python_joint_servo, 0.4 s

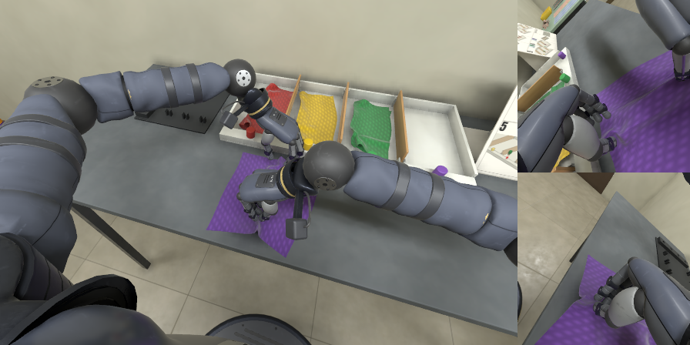R joints 69 17 -83 113 70 -61 4, 354 115 43, 0 2 -100, -1 100 2, 0, tips 15 35 124, 20 48 125, 4 45 125, -13 47 121, -27 49 110. L joints 80 44 -88 91 111 -59 -51, 527 116 42, 0 -1 -100, -1 100 -1, 30, tips 14 -23 125, 22 -67 126, 4 -70 126, -13 -70 122, -29 -73 110. Torso joints 593. Base. Head 20 52. Camera 121 26 511, 58 21 -79, 34 -94 0
right.servo_j([1.206, 0.290, -1.440, 1.976, 1.213, -1.064, 0.069])
right.gripper.move(0.000)
right.move_thumb(0.015, 0.035, 0.124)
right.move_index(0.020, 0.048, 0.125)
right.move_middle(0.004, 0.045, 0.125)
right.move_ring(-0.013, 0.047, 0.121)
right.move_little(-0.027, 0.049, 0.110)
left.servo_j([1.395, 0.761, -1.534, 1.592, 1.941, -1.026, -0.890])
left.gripper.move(0.030)
left.move_thumb(0.014, -0.023, 0.125)
left.move_index(0.022, -0.067, 0.126)
left.move_middle(0.004, -0.070, 0.126)
left.move_ring(-0.013, -0.070, 0.122)
left.move_little(-0.029, -0.073, 0.110)
torso.move(0.593)
base.move(0.000, 0.000, 0.000)
head.move(0.348, 0.908)

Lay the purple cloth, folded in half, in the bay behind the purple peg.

right.move_thumb(0.017, 0.050, 0.119)
right.move_index(0.020, 0.038, 0.121)
right.move_middle(0.004, 0.042, 0.123)
left.gripper.move(0.042)
left.move_thumb(0.014, -0.018, 0.124)
left.move_index(0.022, -0.075, 0.126)
left.move_middle(0.004, -0.075, 0.125)
left.move_ring(-0.013, -0.076, 0.121)
left.move_little(-0.028, -0.077, 0.109)
